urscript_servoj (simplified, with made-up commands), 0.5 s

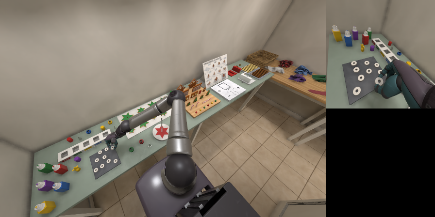R joints 35 86 62 106 81 -20 -140, 472 237 98, -25 28 -93, 74 67 0, 10, tips 15 29 124, 15 64 125, 7 44 66, -10 41 58, -21 40 53. Torso joints 848. Base. Camera 8 111 890, 55 -36 -76, -55 -84 0
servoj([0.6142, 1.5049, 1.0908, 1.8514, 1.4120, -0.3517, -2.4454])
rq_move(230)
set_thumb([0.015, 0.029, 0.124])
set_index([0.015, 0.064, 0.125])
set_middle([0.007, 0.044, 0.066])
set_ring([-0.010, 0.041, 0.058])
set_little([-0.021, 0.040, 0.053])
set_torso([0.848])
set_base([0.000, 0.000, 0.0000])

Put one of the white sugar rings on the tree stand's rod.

servoj([1.0019, 1.3134, 1.1524, 2.0875, 1.5534, -0.3465, -2.4971])
rq_move(255)
set_thumb([0.016, 0.039, 0.121])
set_index([0.017, 0.054, 0.122])
set_middle([0.007, 0.045, 0.063])
set_ring([-0.010, 0.042, 0.056])
set_little([-0.021, 0.041, 0.052])
set_base([0.000, 0.000, 0.0001])
